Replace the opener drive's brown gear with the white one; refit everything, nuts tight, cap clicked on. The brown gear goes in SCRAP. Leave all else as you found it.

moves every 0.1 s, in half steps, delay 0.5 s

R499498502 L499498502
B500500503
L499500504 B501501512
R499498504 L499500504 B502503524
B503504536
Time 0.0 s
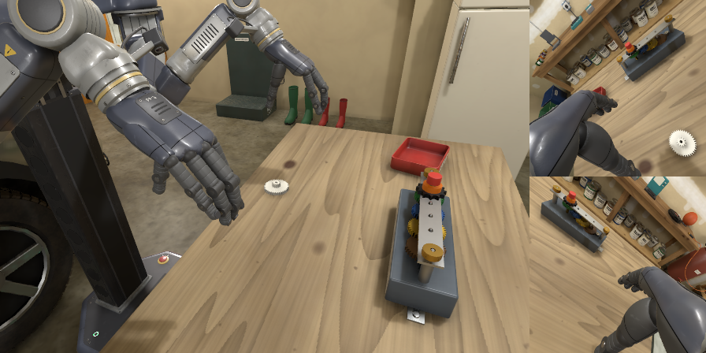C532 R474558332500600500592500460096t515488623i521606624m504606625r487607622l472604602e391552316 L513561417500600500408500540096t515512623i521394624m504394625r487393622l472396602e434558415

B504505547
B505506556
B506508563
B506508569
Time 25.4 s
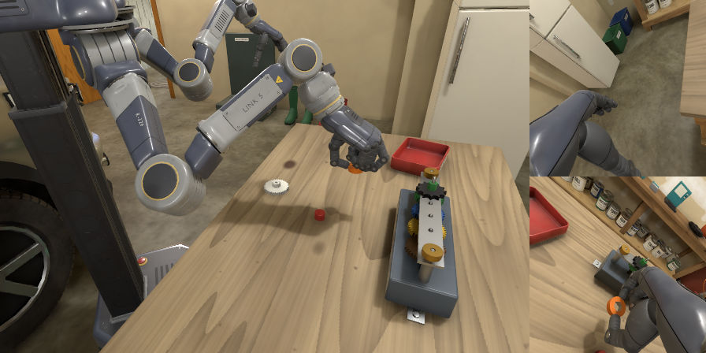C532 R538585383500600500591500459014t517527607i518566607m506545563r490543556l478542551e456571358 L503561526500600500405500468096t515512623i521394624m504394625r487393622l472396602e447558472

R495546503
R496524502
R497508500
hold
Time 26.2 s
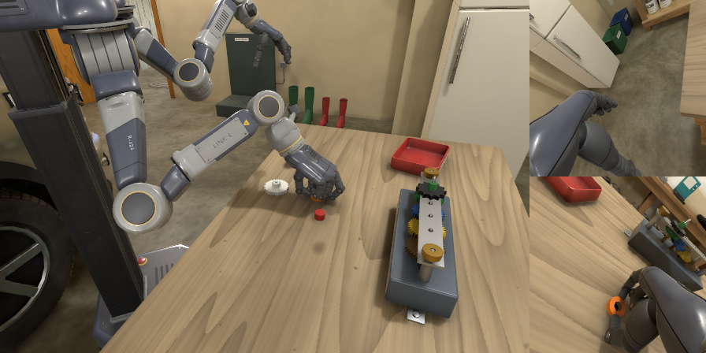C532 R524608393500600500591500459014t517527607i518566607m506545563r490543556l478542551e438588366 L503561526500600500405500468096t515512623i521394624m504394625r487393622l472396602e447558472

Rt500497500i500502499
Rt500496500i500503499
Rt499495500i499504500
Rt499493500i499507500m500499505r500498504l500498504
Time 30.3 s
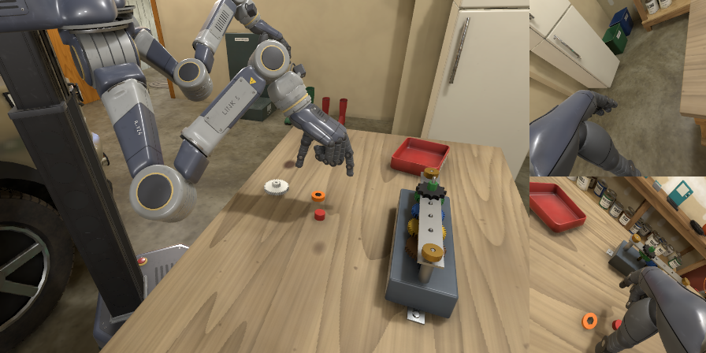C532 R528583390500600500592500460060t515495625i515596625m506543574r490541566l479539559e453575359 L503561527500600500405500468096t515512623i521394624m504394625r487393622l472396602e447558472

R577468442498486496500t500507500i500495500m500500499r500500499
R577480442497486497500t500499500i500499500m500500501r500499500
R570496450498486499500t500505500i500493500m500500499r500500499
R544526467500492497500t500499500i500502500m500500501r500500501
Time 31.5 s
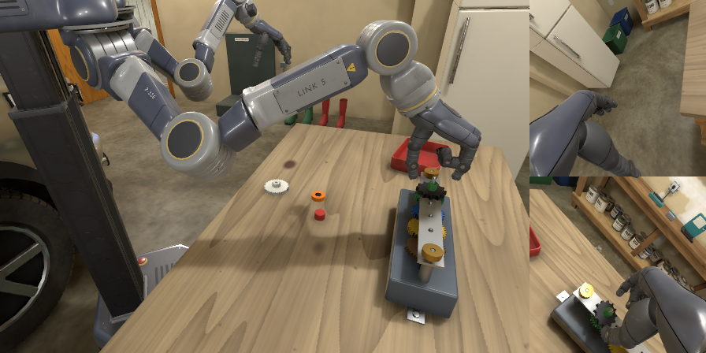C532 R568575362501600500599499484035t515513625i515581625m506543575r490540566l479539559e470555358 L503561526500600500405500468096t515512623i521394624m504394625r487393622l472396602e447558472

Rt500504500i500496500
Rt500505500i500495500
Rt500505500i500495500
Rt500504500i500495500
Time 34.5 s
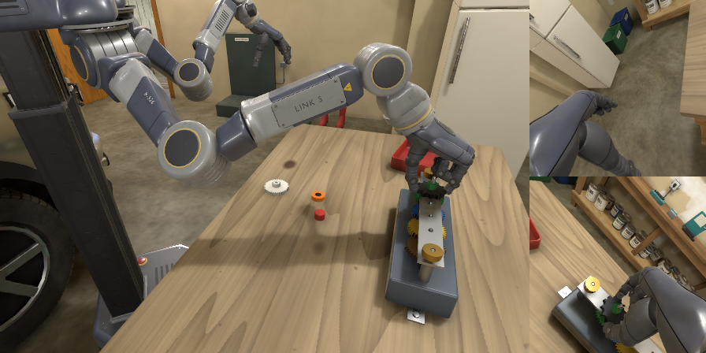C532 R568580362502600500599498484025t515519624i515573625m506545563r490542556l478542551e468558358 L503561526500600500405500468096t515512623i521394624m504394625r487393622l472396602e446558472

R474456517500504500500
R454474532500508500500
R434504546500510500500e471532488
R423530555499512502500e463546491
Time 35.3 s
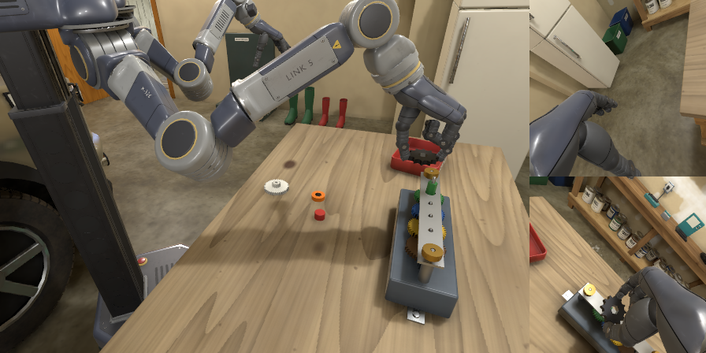C532 R561566367502600500598498481025t515519624i515573625m506545563r490543556l478542551e469553357 L503561526500600500405500468096t515512623i521394624m504394625r487393622l472396602e446558472

R420536558500512500500e470544513
R426542552500512503500
R437554546500512503500
R456554533
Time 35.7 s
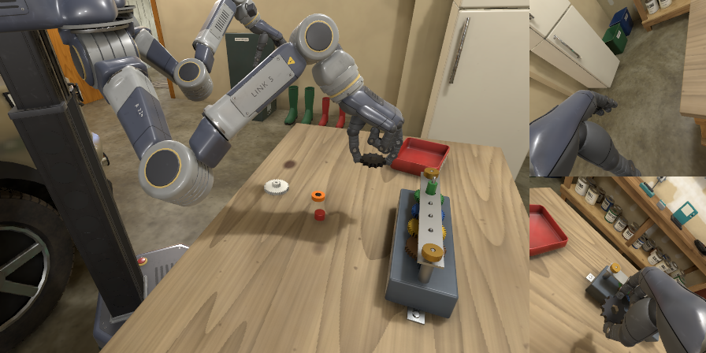C532 R544574379502600499596498471025t515519624i515573625m506545563r490543556l478542551e460564356 L503561527500600500405500468096t515512623i521394624m504394625r487393622l472396602e447558472

R477542517
R492526506
R496510502
hold
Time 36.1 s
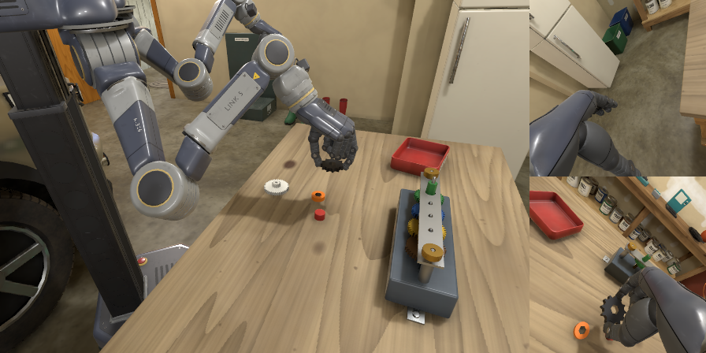C532 R528583390502600499592498462025t515519624i515573625m506545563r490543556l478542551e453575359 L503561526500600500405500468096t515512623i521394624m504394625r487393622l472396602e447558472

hold
R499510502500502500500
R499524502
R500538503
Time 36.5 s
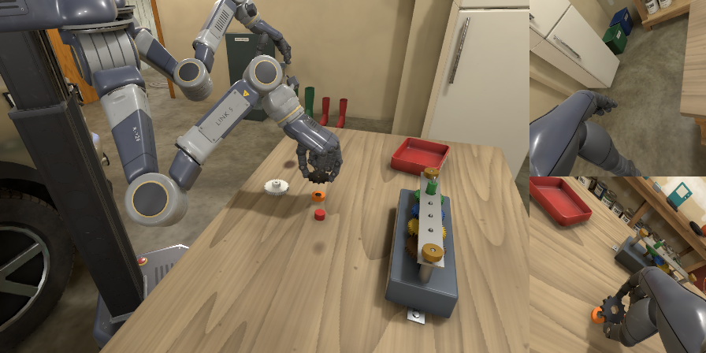C532 R524592393502600499592498460025t515519624i515573625m506545563r490543556l478542551e447582362 L503561526500600500405500468096t515512623i521394624m504394625r487393622l472396602e447558472

R499544502e475516507
R499536502
R499520502
hold
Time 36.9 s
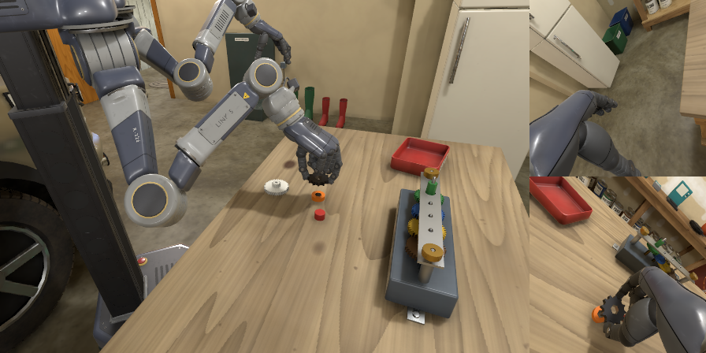C532 R524594393501600499591498459025t515519624i515573625m506545563r490543556l478542551e446583363 L503561526500600500405500468096t515512623i521394624m504394625r487393622l472396602e447558472

R497500500
hold
hold
hold
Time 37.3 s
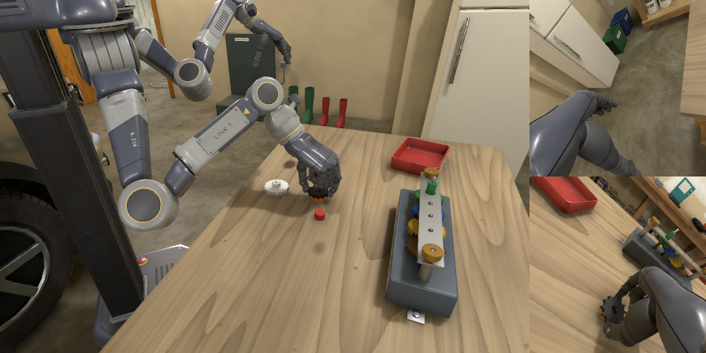C532 R525602393501600499591498459025t515519624i515573625m506545563r490543556l478542551e442586365 L503561526500600500405500468096t515512623i521394624m504394625r487393622l472396602e446558472

hold
hold
R499500502
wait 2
Rt501511498i502489498
Rt500504500i500496500
Rt500499500i500501500
Rt500498500i500502500
Rt500497500i500503500
Rt500496500i500504500
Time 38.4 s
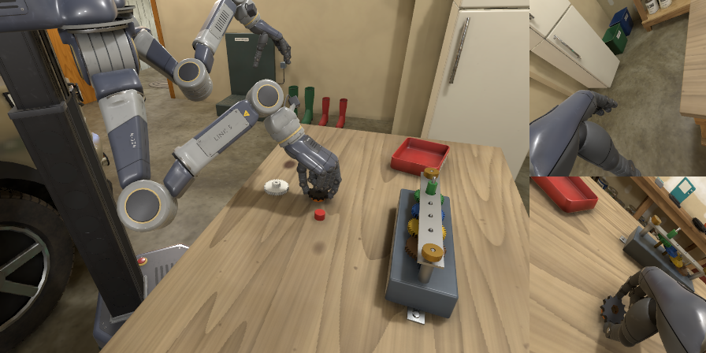C532 R525602393501600499591498459025t515519624i515573625m506545563r490543556l478542551e441587365 L503561526500600500405500468096t515512623i521394624m504394625r487393622l472396602e446558472

Rt500495500i500505500m500499505r500500503l501498503
Rm500498507r500499503l501497504
Rm500498508r500498507l500498504
Rm500500506r500499504l501498503
Rm500501504l501498503
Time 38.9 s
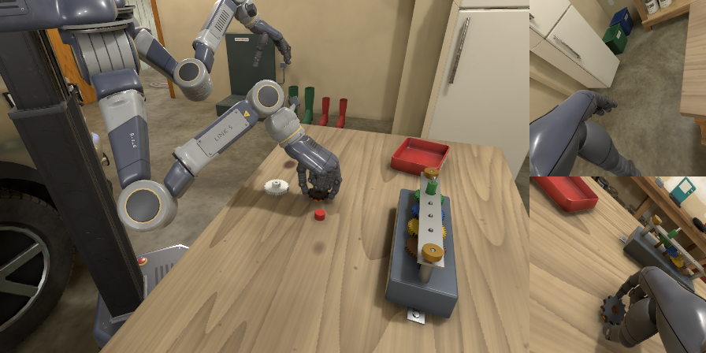C532 R525603394501600499591498459029t515516625i515576625m506545563r490543556l478542551e441587365 L503561526500600500405500468096t515512623i521394624m504394625r487393622l472396602e446558472

R497496500m500501503r500500502l501499503
R497494500r500500502
R497482500r500500502
R500466500r500500502l500500501
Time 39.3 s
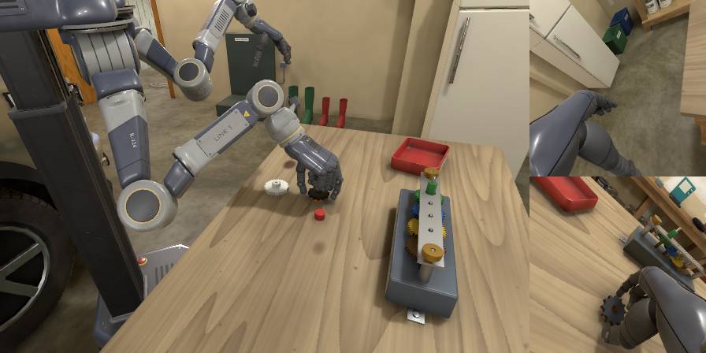C532 R525603393501600499591498459035t515512624i515581625m506542570r490541561l478540555e441587365 L503561526500600500405500468096t515512623i521394624m504394625r487393622l472396602e446558472

R511442496
R525426493500502500500t500504500i500496500r500499502l500501501
R546434484500512500500t500511500i500495500e570446484
R564450476500522500500i500495500
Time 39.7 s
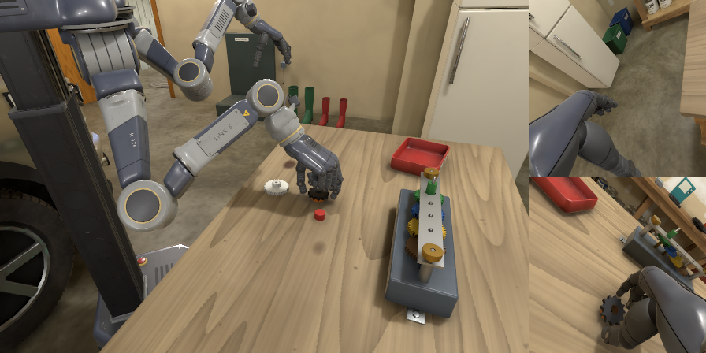C532 R524602393501600499591498459035t515512624i515581625m506544574r490541564l479538558e441587365 L503561526500600500405500468096t515512623i521394624m504394625r487393622l472396602e446558472

R577456469500524500500t500504500i500495500
R584458467500524500500t500503500i500495500
R584458467500524497500t501502499r500500499
R584456467500524497500t501511498i501489498m500500498r500501498l500500498e564438518
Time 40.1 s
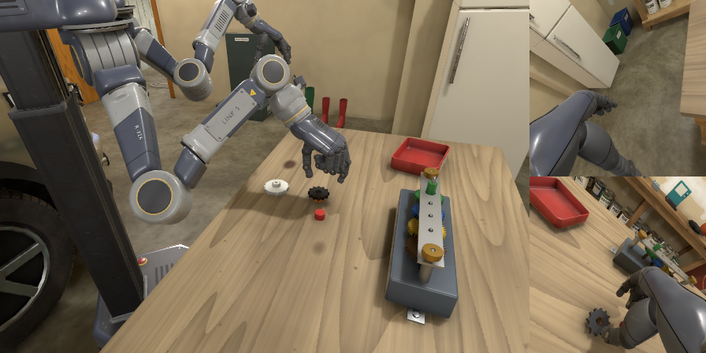C532 R529589392501600499591498458033t515513625i515579625m506544574r490540566l479539559e449581363 L503561526500600500405500468096t515512623i521394624m504394625r487393622l472396602e446558472

R586456466498524499500t501503499i501495499m499500500r500501500l501500500e563432523
R586460466498522499500t500509498i501489498m500500498r500501498l500500499e560434531
R577474469498522499500t499495501i499505501m500500501r500500501l500500501e552440535
R566492473498520499500i499505501l500500501
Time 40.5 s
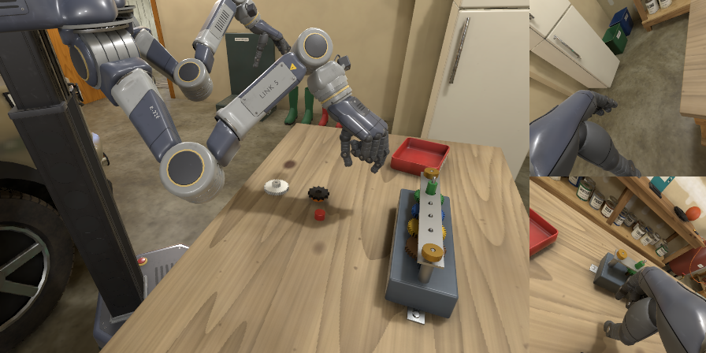C532 R546580385500600499581499442022t515521625i515573625m506544574r490540566l479539559e465569363 L503561526500600500405500468096t515512623i521394624m504394625r487393622l472396602e446558472

R543520481498512499500m500500502
R516544490
R501542496
R497524497
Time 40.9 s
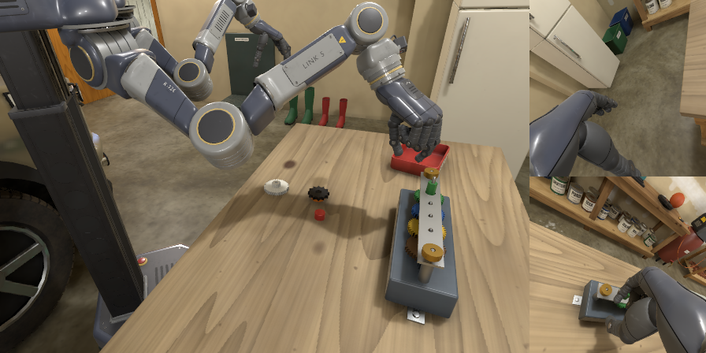C532 R565572378500600499570499429010t515529623i516564624m506543573r490541565l479539558e479555368 L503561526500600500405500468096t515512623i521394624m504394625r487393622l472396602e446558472

R496510502500500497500
hold
hold
R497498500t501505500i500496500
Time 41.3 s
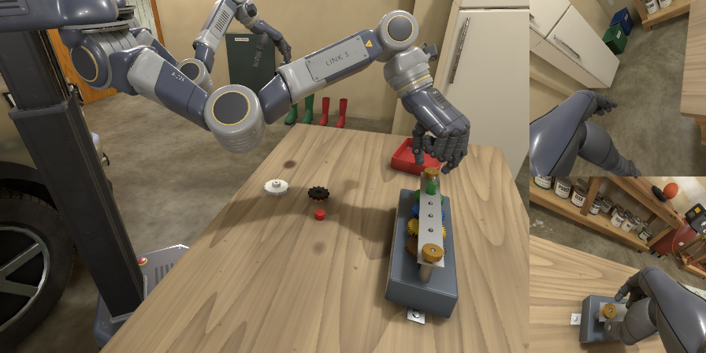C532 R574577375500600499565499424019t514523624i515570625m506543574r490540566l479539559e484550374 L503561527500600500405500468096t515512623i521394624m504394625r487393622l472396602e446558472

hold
Rt500505500i500495500
Rt500504500i500495500
Rt500504500i500495500
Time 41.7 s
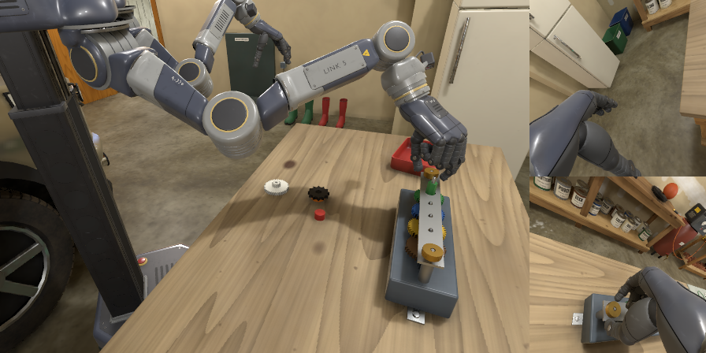C532 R573580375501600499565498424019t514523624i515570625m506543574r490540566l479539559e483552374 L503561526500600500405500468096t515512623i521394624m504394625r487393622l472396602e446558472

Rt500504500i500495500
Rt500504499i500495499
Rt501512496i502487496m500500497r500500498l500500498
Rt502520493i504480492r500500497l501500497
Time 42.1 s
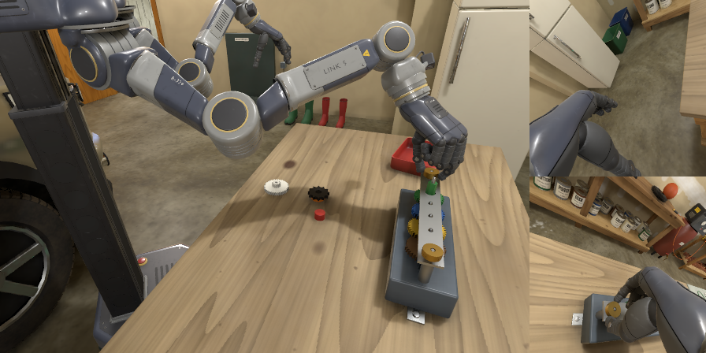C532 R574580374501600499565498424012t515528624i515566625m506543574r490540566l479539559e483552374 L503561526500600500405500468096t515512623i521394624m504394625r487393622l472396602e446558472

Rt502521492i504479491m500500497
Rt502523492i503478491m500500497r500500497l501501497
Ri503478492m500500497r500500497
Rm500500497l500500498
Rm500500497r500500497l500500498
hold
Rm500500497r500501497l500501498
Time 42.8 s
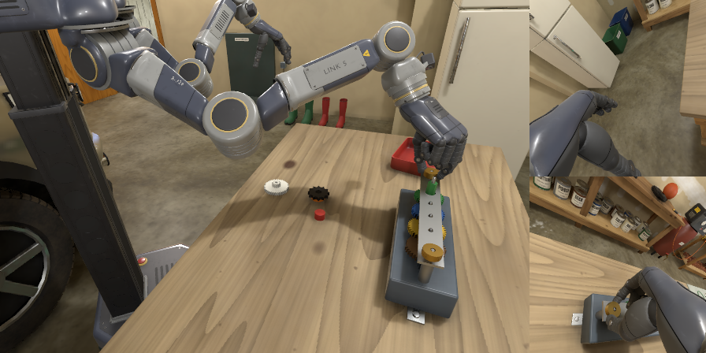C532 R573580374501600499565498424008t515531624i516563625m506543571r490540563l479539557e483552373 L503561526500600500405500468096t515512623i521394624m504394625r487393622l472396602e446558472

hold
Rm500500497r500501498l500501498
R496496502
hold
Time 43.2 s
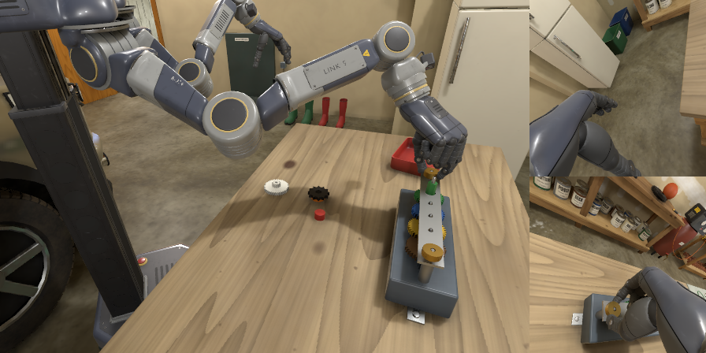C532 R573580374501600499565498424008t515531624i516563625m506544568r490540560l479540554e483552373 L503561526500600500405500468096t515512623i521394624m504394625r487393622l472396602e447558472

Rt503522492m500501499r499501499l500501499
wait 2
R497496503500474500500
R497496503500448500500
R496496502500440500500
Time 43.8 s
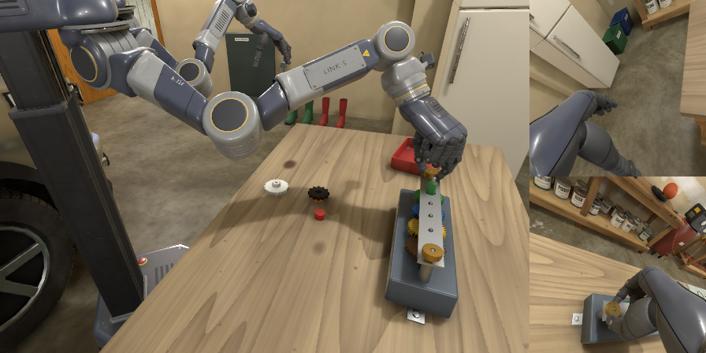C532 R573580374501600499565498424008t515531624i516563625m507544563r490542557l478542551e483553373 L503561526500600500405500468096t515512623i521394624m504394625r487393622l472396602e447558472

R497496500500440500500e475508471
R497496503500438500500
R497496503500438500500
R497496503501438498500
R496496502501444498500t501516495i502483494r500501500
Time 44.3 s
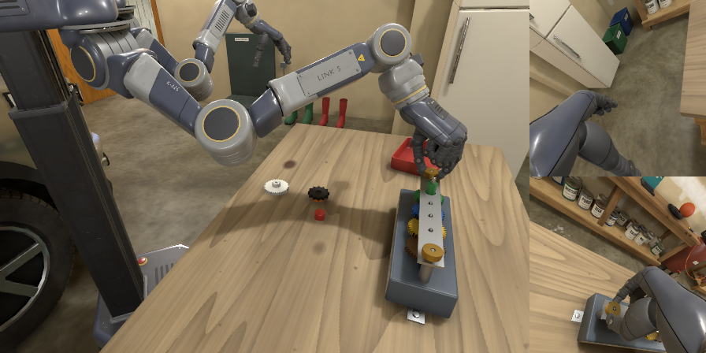C532 R573580374501600499581499442008t516531624i516563626m507545563r490542556l478542551e480555370 L503561526500600500405500468096t515512623i521394624m504394625r487393622l472396602e447558472

R496496502498464499500t501506499i501494499
Rt500499500i500501500r500499500
R496496502500498500500t500498500i500502500r500499500
Rt500497500i500503500
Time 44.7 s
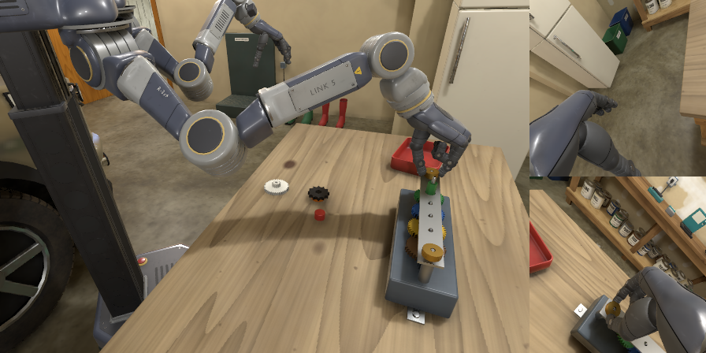C532 R574580374501600499599499484008t516531624i516563626m507545563r490542556l478542551e475556365 L503561526500600500405500468096t515512623i521394624m504394625r487393622l472396602e447558472

Rt500496500i500504500
Rm500499505r500500503l500498504
Rm500498507r500499504l500499503
Rt500498500m500498508r500499508l501498506
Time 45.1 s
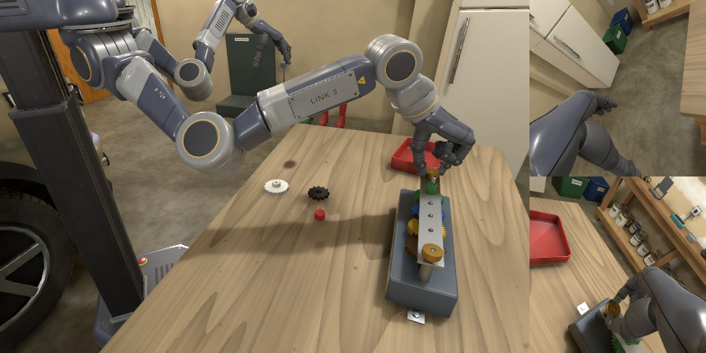C532 R574579374502600499600498505011t516530624i516565626m507545563r490542556l478542551e474556364 L503561526500600500405500468096t515512623i521394624m504394625r487393622l472396602e447558472

Rm500500506l500500503
Rt499496500i499503499m500500502l500500503
R490498502t499493500i499507499m500501502r500500502l500500502
R483498501t500493500m500501502
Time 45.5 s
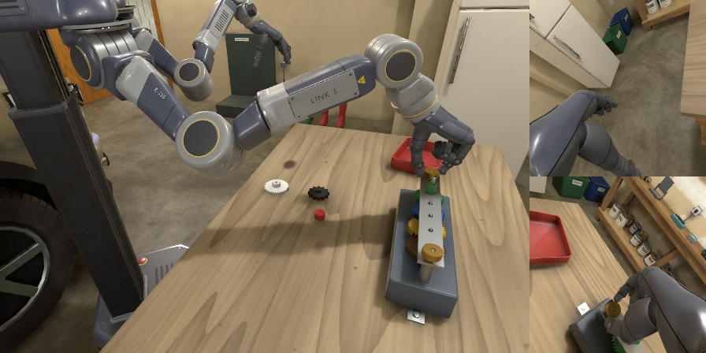C532 R573579375502600500600498505016t516526624i516569626m507544566r490542558l478541552e474556364 L503561527500600500405500468096t515512623i521394624m504394625r487393622l472396602e446558472

R479498500i500504500r500500501
R478498504l501500501
R476498519500504500500e488508492
R471498533
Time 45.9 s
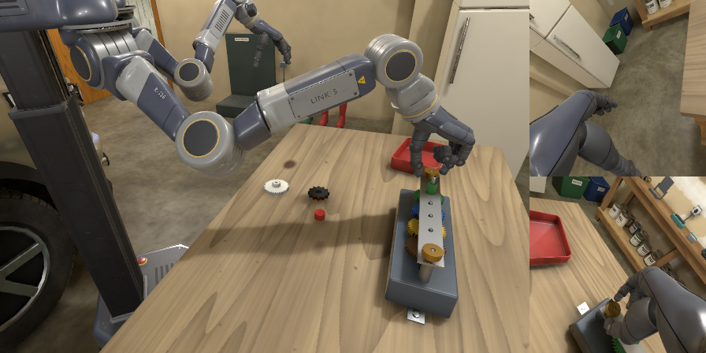C532 R573579374502600500600498505019t515523624i515571625m507543572r490541565l478540557e474556364 L503561526500600500405500468096t515512623i521394624m504394625r487393622l472396602e446558472

R469498529502504501500i501494500l500499501
R471498509502506501500i501492500
R479498484500506500500i500498500
R488500468500506500500
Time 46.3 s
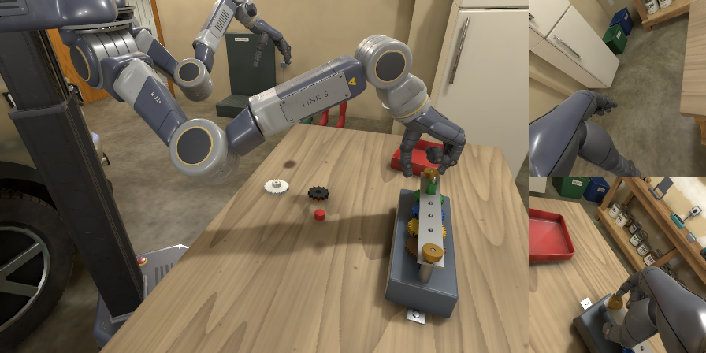C532 R570579375502600500600498505030t515517624i514580625m507544574r490541566l479540558e472559362 L503561526500600500405500468096t515512623i521394624m504394625r487393622l472396602e446558472

R497498458500508500500i499502500
R505498454499508502500i498505500
R515500471500506500500i498508501
R521500494500506500500
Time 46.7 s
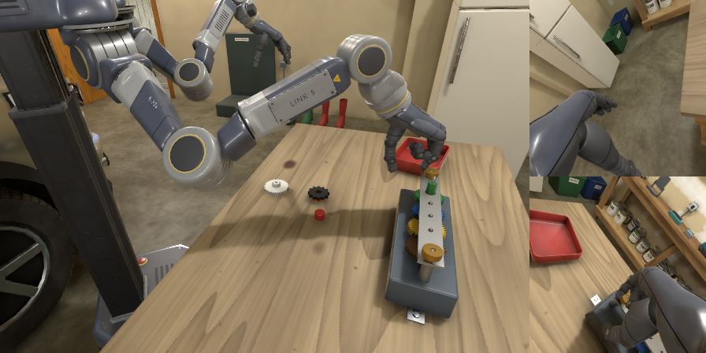C532 R564579379502600500600498501028t515517624i515575625m507544574r490541566l479539559e469561361 L503561527500600500405500468096t515512623i521394624m504394625r487393622l472396602e447558472

R517496520498506499500i500501500
R511494539498506499500
R502496549500506500500i501499500
R494496556500504500500i502496500
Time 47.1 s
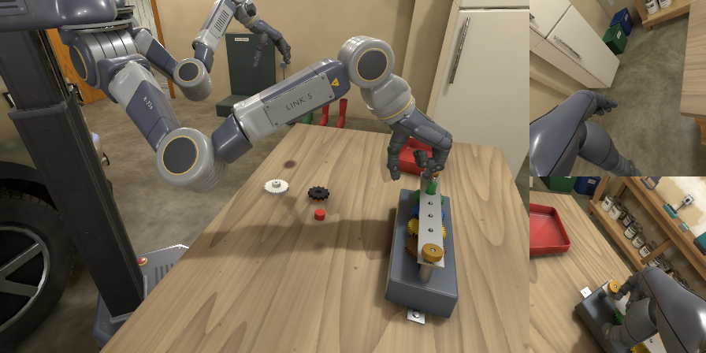C532 R564579370501600500600499496027t515517624i515575625m507544574r490541566l478539560e467561359 L503561526500600500405500468096t515512623i521394624m504394625r487393622l472396602e446558472

R483498541500504500500i503489500e500504503
R474498517500506500500i502487499
R475496486501506498500i501496500
R481498467500504500500i500501500
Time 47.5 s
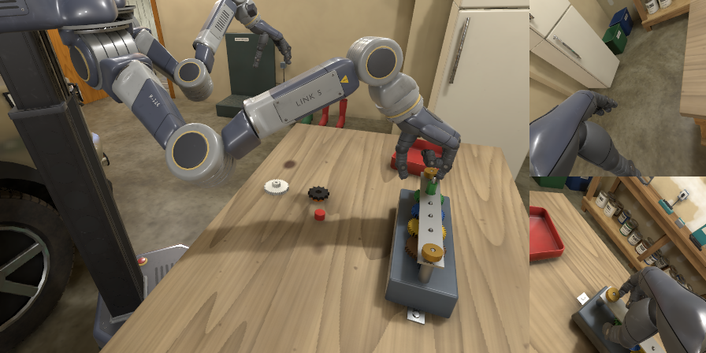C532 R568579373502600499600498491031t515517624i513583625m507544574r490541566l478539560e470560361 L504561526500600500405500469096t515512623i521394624m504394625r487393622l472396602e447558472

R491500458500506500500
R500500455500508500500i498505500
R511500469500506500500i498508501
R518500492500506500500i498508501
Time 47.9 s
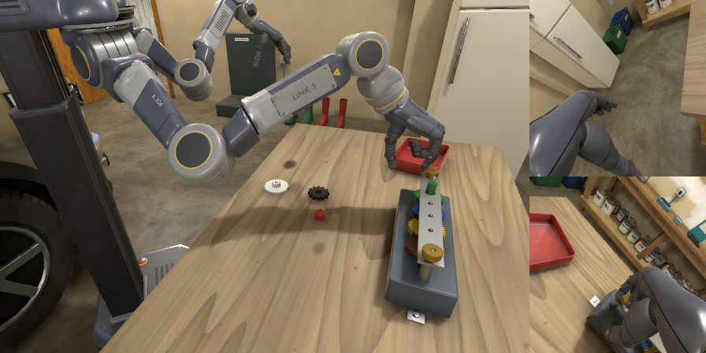C532 R565579380502600499599498487027t515517624i516574625m507544574r490541566l478539560e470561362 L503561527500600500405500468096t515512623i521394624m504394625r487393622l472396602e447558472

R518498519500506500500i500501500
R516496533500506500500
R509496526
R501496520i502496500
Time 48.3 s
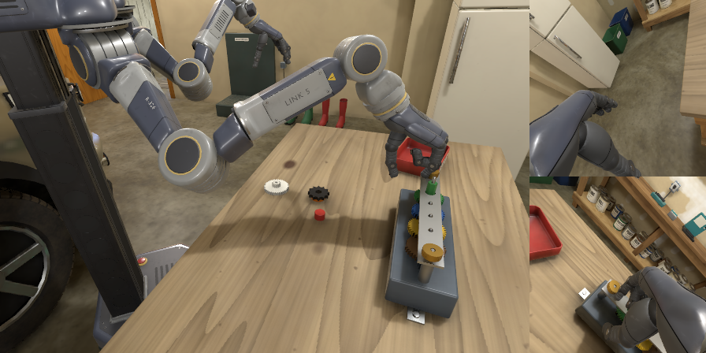C532 R564579372502600500598498482027t515517624i515574625m507544574r490541566l478539560e468562360 L503561527500600500405500468096t515512623i521394624m504394625r487393622l472396602e446558472

hold
Ri503492500
R496496510500498500500i504490500
Ri504489500
